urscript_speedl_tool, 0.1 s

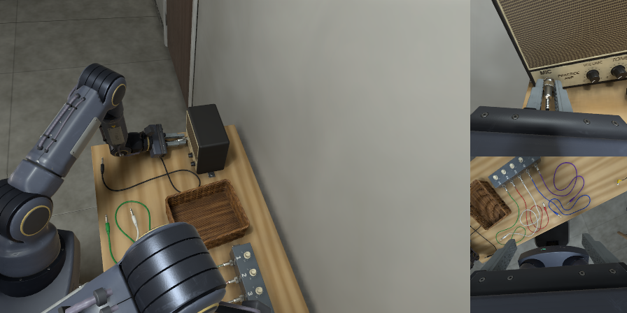R -9 507 72, 0 100 0, -9 0 -100, 110. L -56 973 741, 89 26 38, 30 32 -90, 17. Base. Camera 1791, 12 81 57, 99 -15 0

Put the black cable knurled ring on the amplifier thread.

speedl(in_tool([0.000, 0.000, 0.000, 0.00, 0.00, 0.00]), a=5) # right
rq_move(0) # right
speedl(in_tool([0.000, 0.002, 0.021, -0.07, 0.01, 0.03]), a=5) # left
rq_move(189) # left
set_base([0.000, 0.000, 0.00])
